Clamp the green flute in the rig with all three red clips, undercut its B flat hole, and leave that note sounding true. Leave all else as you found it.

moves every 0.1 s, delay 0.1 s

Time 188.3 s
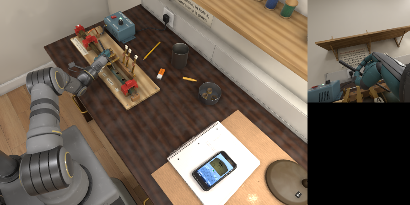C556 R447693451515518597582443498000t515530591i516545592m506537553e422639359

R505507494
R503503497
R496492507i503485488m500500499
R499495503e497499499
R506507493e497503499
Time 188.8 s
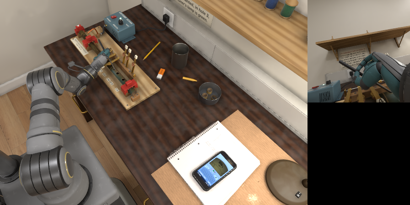C556 R446692452515518597582443498000t515530591i516544592m506537553e422639359

R504503496
R496492506
R499496503
R506507493
R504504496
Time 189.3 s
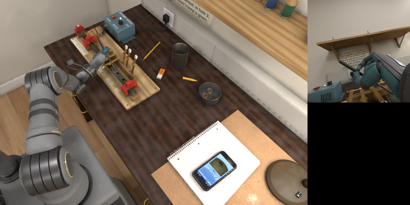C556 R446693451515518597582443498000t515530591i516544592m506537553e422639359

R497492506
R499495503
R505506493
R503503497
R496492506
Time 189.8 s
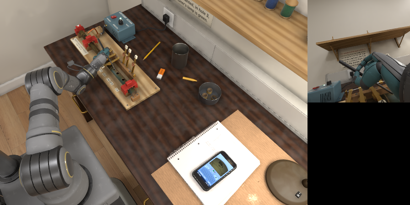C556 R447694450515518597582443498000t515530591i516544592m506537553e422639359

R498496503
R505507493
R503504496
R497492507
R499495504
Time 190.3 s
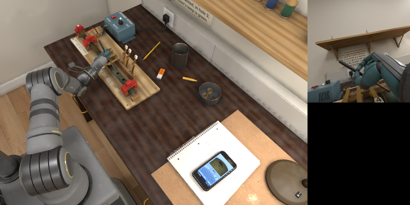C556 R447693451515518597582443498000t515530591i516544592m506537553e422639359

R505507494
R503503496
R496492506
R499495503
R506507493
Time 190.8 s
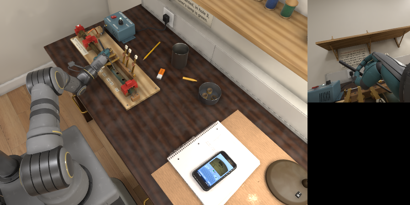C556 R446692452515518597582443498000t515530591i516544592m506537553e422639359

R504504496
R496492506
R498496503e495501499
R505507493e498504500
R503503497e496504500
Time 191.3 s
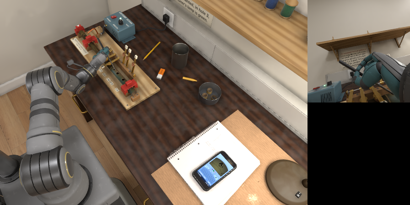C556 R446693451515518597582443498000t515530591i516544592m506537553e422639359

R497492506e498498499
R499495503
R506507493
R504504496
R497493506
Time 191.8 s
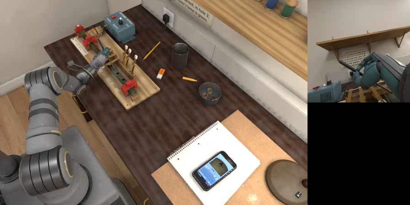C556 R447694450515518597582443498000t515530591i516544592m506537553e422640359

R496491507
R501499499
R506506493
R506507493
hold
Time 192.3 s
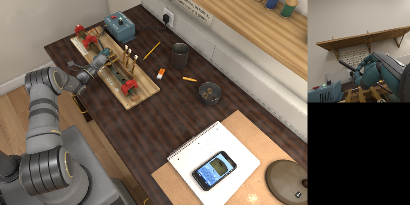C556 R447693451515518597582443498000t515530591i516544592m506537553e422639359

hold
hold
hold
R497493505
R495489509
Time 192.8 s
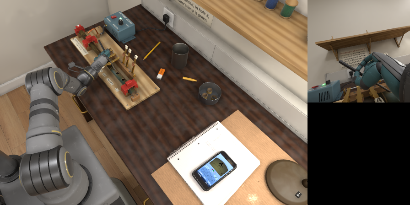C556 R447693451515518597582443498000t515530591i516544592m506537553e422639359

R500498501
R507509491
R503503497
R496491507
R498495504
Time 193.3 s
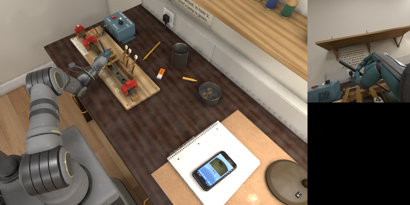C556 R447693451515518597582443498000t515530591i516544592m506537553e422639359

R505507494
R503503497
R496492506
R499495503
R505507493
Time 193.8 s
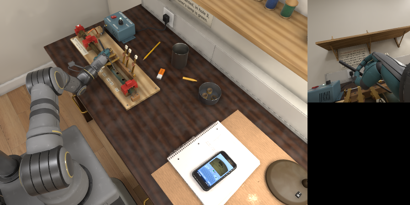C556 R446692452515518597582443498000t515530591i516544592m506537553e422639359

R503503496
R496492506
R499495503
R506507494
R504504497
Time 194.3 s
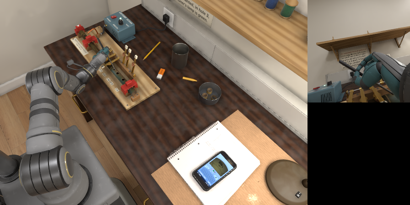C556 R447693451515518597582443498000t515530591i516544592m506537553e422639359

R496492506
R498496503e495501499
R505506493e497504500
R503503497
R497492506
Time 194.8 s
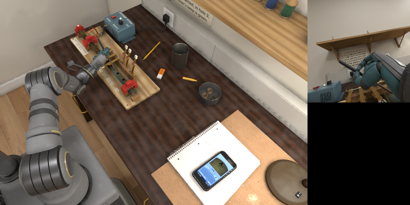C556 R447694450515518597582443498000t515530591i516544592m506537553e422639359

R499495503
R506507493
R503503496
R497492506
R499496503
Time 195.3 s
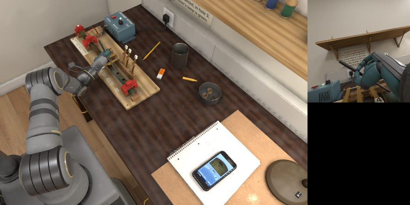C556 R447692452515518597582443498000t515530591i516544592m506537553e422639359

R506507493
R503504496
R496492506t503515492
R498495503
R505507494
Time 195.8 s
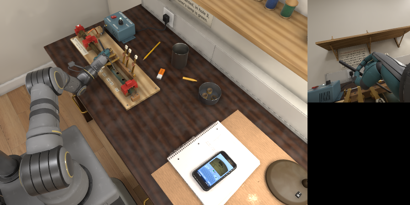C556 R446692452515518597582443498000t515530591i516544592m506537553e422639359

R503503497
R497492507
R499495503
R506507493
R503504496
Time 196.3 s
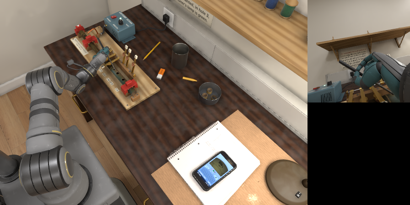C556 R447693451515518597582443498000t515530591i516544592m506537553e422639359

R496492506
R498496503
R505507493e497505500
R503503496
R496492506
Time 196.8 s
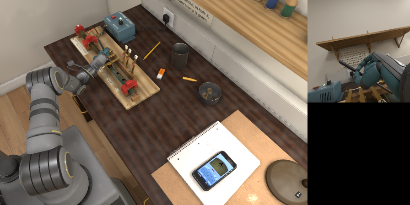C556 R447694450515518597582443498000t515530591i516544592m506537553e422640359

R499495503
R507507493
R505504496
R497493506
R496491507
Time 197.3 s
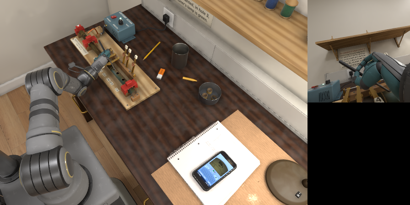C556 R447693451515518597582443498000t515530591i516544592m506537553e422639359

R501500499
R505507493
R506507493
hold
hold
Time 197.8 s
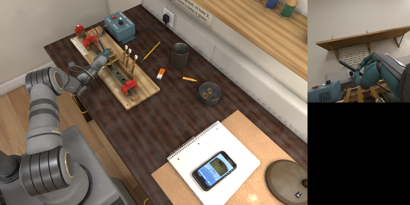C556 R447694450515518597582443498000t515530591i516544592m506537553e422639359

hold
hold
R497493505
R494489509
R500498501
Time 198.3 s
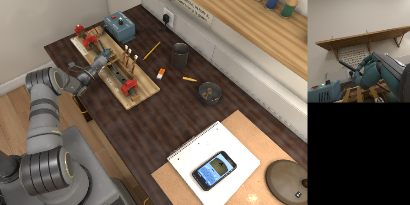C556 R447693451515518597582443498000t515530591i516544592m506537553e422639359

R507509491
R503503497
R495491507
R498495504
R505507494
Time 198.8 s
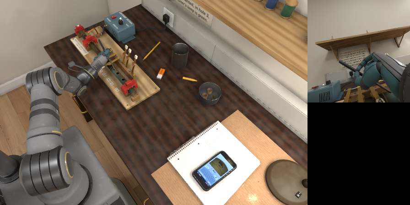C556 R446692452515518597582443498000t515530591i516544592m506537553e422639359

R503503497
R496492506
R498495503
R505507493
R504503496
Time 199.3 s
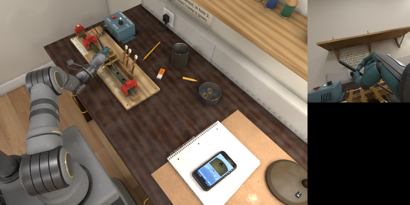C556 R446693451515518597582443498000t515530591i516544592m506537553e422639359

R497492506
R499495503
R505507493e498504500
R503503497e496504500
R496492506e496499499
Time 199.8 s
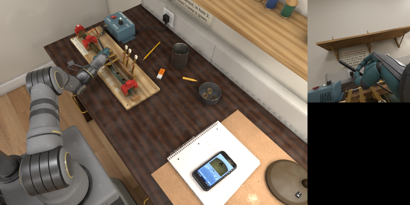C556 R447694450515518597582443498000t515530591i516544592m506537553e422639359

R499496503
R506507493
R504503496
R496492506
R499495503
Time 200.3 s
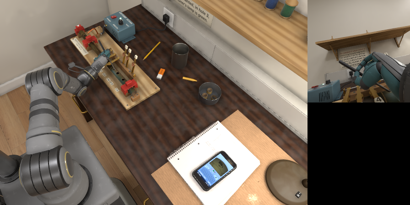C556 R446692451515518597582443498000t515530591i516544592m506537553e422639359

R506507493
R504503497
R496492507
R498495504
R505507493
